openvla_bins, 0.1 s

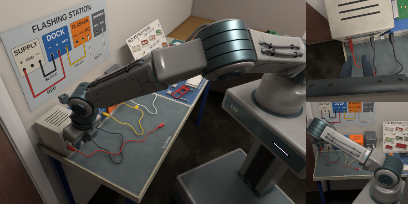R -237 133 733, -29 63 72, 53 -52 66, 22. Base. Camera 666, 5 -76 -64

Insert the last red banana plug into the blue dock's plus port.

142 124 128 126 141 136 61 128 128 128
